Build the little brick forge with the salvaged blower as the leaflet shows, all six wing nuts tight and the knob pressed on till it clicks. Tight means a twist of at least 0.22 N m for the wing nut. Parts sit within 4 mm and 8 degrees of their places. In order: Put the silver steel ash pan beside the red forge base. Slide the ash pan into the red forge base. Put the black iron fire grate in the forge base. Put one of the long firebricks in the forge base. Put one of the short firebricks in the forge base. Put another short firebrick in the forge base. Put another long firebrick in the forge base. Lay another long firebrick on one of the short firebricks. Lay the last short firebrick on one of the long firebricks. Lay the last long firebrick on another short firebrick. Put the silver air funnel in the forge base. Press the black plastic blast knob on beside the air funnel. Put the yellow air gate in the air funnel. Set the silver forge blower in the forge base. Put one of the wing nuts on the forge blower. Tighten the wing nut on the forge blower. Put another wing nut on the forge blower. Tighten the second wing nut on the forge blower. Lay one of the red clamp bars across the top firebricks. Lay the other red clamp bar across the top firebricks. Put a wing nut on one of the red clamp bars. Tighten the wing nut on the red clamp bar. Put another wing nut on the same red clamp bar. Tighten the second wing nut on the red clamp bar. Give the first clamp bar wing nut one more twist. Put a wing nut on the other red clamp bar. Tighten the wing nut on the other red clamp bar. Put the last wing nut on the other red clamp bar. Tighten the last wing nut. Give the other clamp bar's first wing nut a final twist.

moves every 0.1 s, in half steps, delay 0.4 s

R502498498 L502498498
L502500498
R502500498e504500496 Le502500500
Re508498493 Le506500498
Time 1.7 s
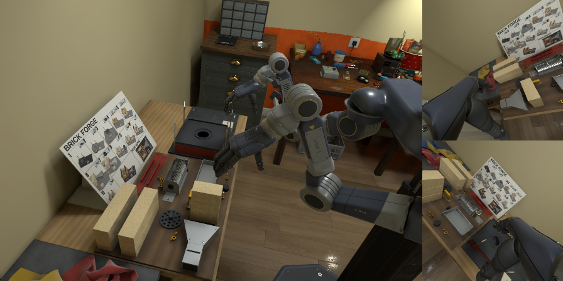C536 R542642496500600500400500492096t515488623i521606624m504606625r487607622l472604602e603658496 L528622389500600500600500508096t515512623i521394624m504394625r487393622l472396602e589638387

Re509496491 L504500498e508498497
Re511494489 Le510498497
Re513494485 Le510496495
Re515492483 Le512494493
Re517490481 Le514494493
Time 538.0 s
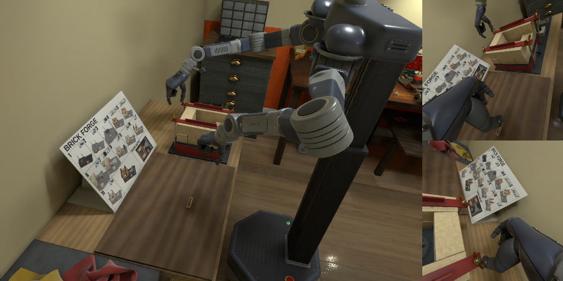C536 R471661545500600500416500446029t515516625i515577626m506543574r490540566l478539560e565598585 L513659442500600500561500421028t515483624i515423625m506456574r490460566l478461559e558568360

R526500496t502491501
R524500494t504489501
R520502495t505486501
Rt507484501
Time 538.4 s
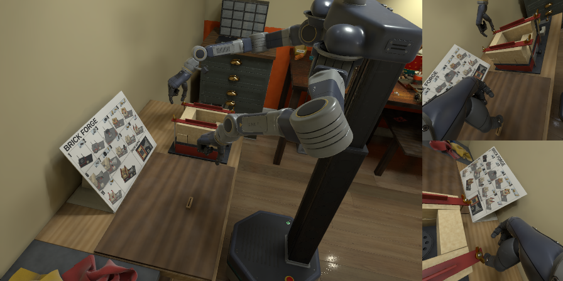C536 R473661546500600500416500446022t513523624i515577626m506543574r490540566l478539560e568598587 L513659442500600500561500421028t515483624i515423625m506456574r490460566l478461559e558568360

Rt509482501
Rt510480501
Rt511479501
Rt512479501
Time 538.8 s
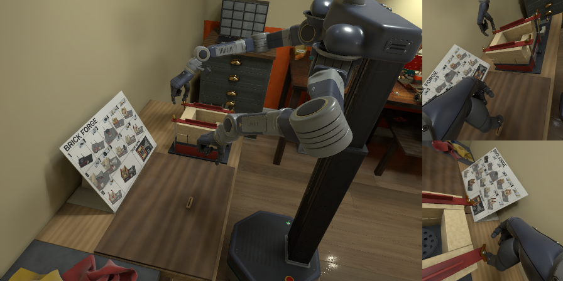C536 R476661546499600500416500446019t510526623i515577626m506543574r490540566l478539560e570599588 L513659442500600500561500421028t515483624i515423625m506456574r490460566l478461559e558568360

Rt513479501
hold
Rt513485500
R504498498t502502500
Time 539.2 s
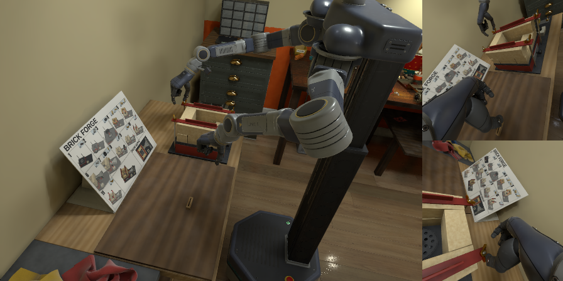C536 R476660545499600500416500446023t511522623i515577626m506543574r490540566l478539560e570599588 L513659442500600500561500421028t515483624i515423625m506456574r490460566l478461559e558568360

Rt494512501
Rt492514501
Rt494510500
Rt496507499
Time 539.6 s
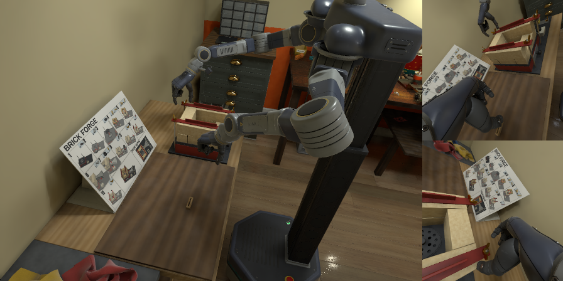C536 R478661545500600500416500446043t523502624i515577626m506543574r490540566l478539560e571599588 L513659443500600500561500421028t515483624i515423625m506456574r490460566l478461559e558568360

Rt496508499
Rt496509499
Rt496509499
R500498500t495510499
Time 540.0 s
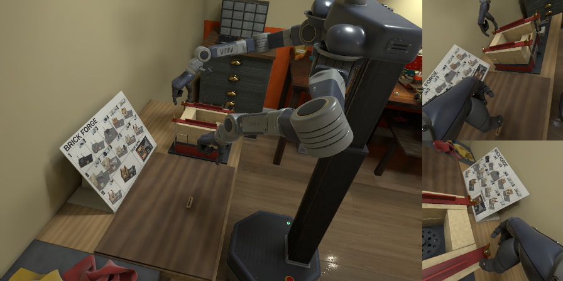C536 R478661545500600500416500446035t518510625i515577626m506543574r490540566l478539560e570599588 L513659442500600500561500421028t515483624i515423625m506456574r490460566l478461559e557568361

R498498502t495511499
R483498509t495511499e485492493
R467496516t495512499e473490486
R469496516t493514498
Rt494513498
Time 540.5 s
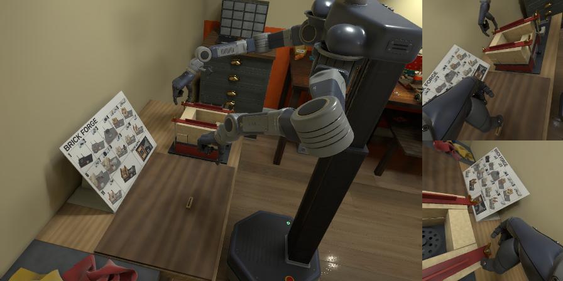C536 R478661545501600500416501446032t517513625i515577626m506543574r490540566l478539560e570599588 L513659442500600500561500421028t515483624i515423625m506456574r490460566l478461559e557568361

hold
R502496498
Rt503495501
R508496497t504492502
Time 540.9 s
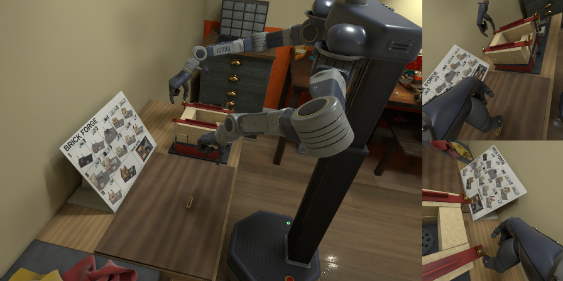C536 R473661548501600500416501446026t512519624i515577626m506543574r490540566l478539560e567598586 L513659442500600500561500421028t515483624i515423625m506456574r490460566l478461559e557568361

R512496493t505491502
R516498493t505492501
R520500493t507494501
R521498491t502499500
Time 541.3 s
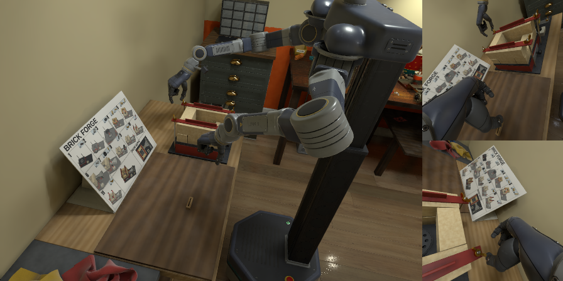C536 R473661547500600500416500446021t511524623i515577626m506543574r490540566l478539560e567598586 L513659442500600500561500421028t515483624i515423625m506456574r490460566l478461559e558568360

R523498482t500501500
R515500485t499502500
hold
R502498500t499501500
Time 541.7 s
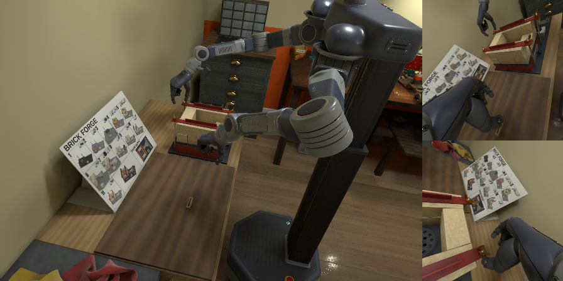C536 R476661546500600500416500446030t516515625i515577626m506543574r490540566l478539560e569598588 L513659442500600500561500421028t515483624i515423625m506456574r490460566l478461559e558568360

hold
hold
hold
R504498502
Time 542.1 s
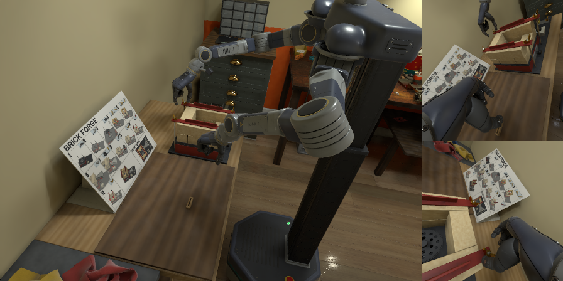C536 R478661544500600500416500446029t516516625i515577626m506543574r490540566l478539560e571599588 L513659442500600500561500421028t515483624i515423625m506456574r490460566l478461559e558568360

hold
hold
hold
R506498494
R507498487
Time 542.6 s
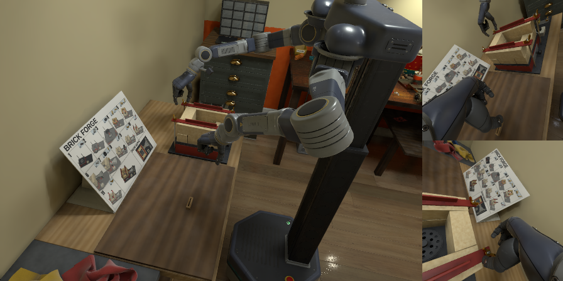C536 R478660544500600500416500446028t515517625i515577626m506543574r490540566l478539560e571599589 L513659442500600500561500421028t515483624i515423625m506456574r490460566l478461559e558568360

R505500486
R501500486
R495498488e484494493
R489498489e481492491
R487498491
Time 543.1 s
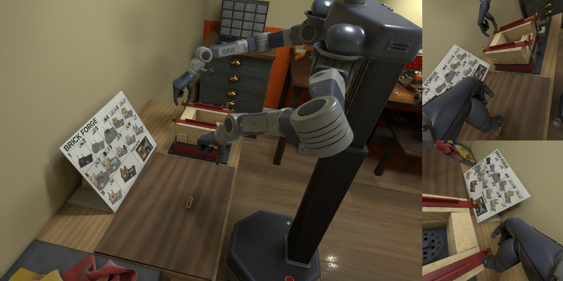C536 R479660542500600500416500446028t515517625i515577626m506543574r490540566l478539560e571599589 L513659442500600500561500421028t515483624i515423625m506456574r490460566l478461559e558568360

R485498493
R484498497t500506499
R482498499t499508499
Rt498510499
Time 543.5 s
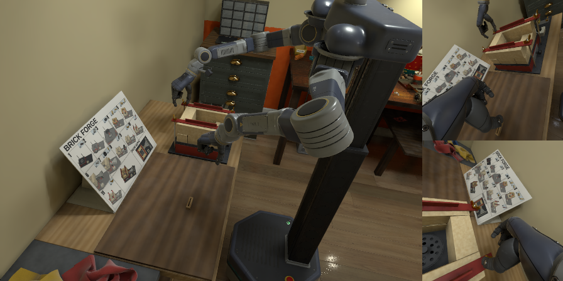C536 R477660540500600500416501446032t515513625i515577626m506543574r490540566l478539560e569598588 L513659442500600500561500421028t515483624i515423625m506456574r490460566l478461559e558568360

R494498500t497512499
Rt496513499
Rt496514499
Rt495515498
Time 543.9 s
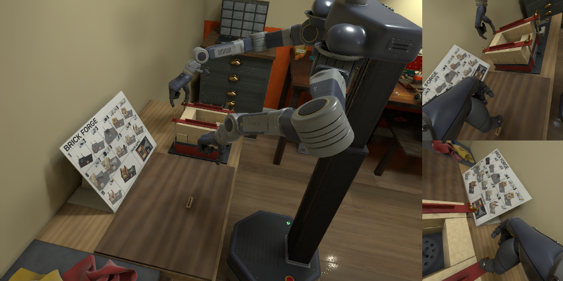C536 R475661539501600500416501446035t518510625i515577626m506543574r490540566l478539560e566598585 L513659442500600500561500421028t515483624i515423625m506456574r490460566l478461559e557568361

Rt495515498
Rt494516498
Rt494516498
hold
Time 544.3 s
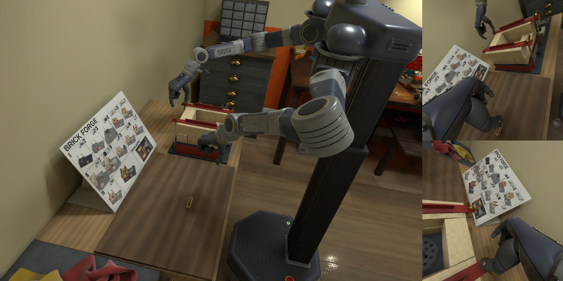C536 R474661539501600500416501446034t518511625i515577626m506543574r490540566l478539560e565598585 L513659442500600500561500421028t515483624i515423625m506456574r490460566l478461559e557568361

Rt494516497
Rt494516497
R490498503t494516497
R484496505t494516497
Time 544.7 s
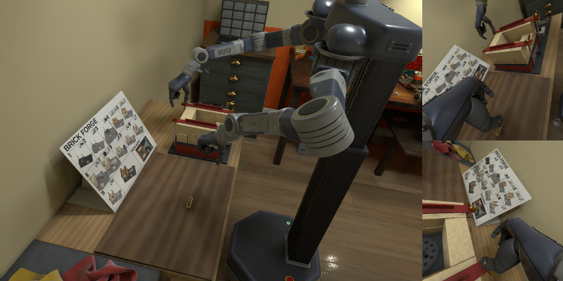C536 R475661539501600500416501446031t517514625i515577626m506543574r490540566l478539560e565598585 L513659442500600500561500421028t515483624i515423625m506456574r490460566l478461559e557568361

R479496511t493516497
R477496516t492517497
R481496515t489518497
Rt486519497
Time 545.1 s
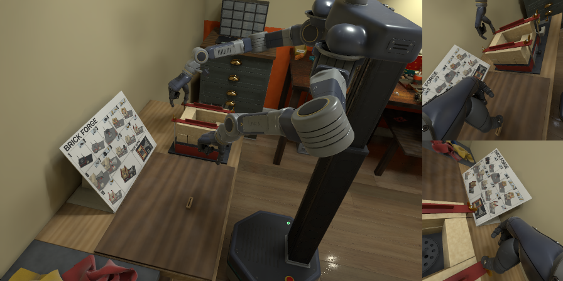C536 R474661539501600500416501446030t517515624i515577626m506543574r490540566l478539560e565598585 L513659442500600500561500421028t515483624i515423625m506456574r490460566l478461559e557568361

Rt485517496
R491496511t484517496
Rt483517496
Rt483516496
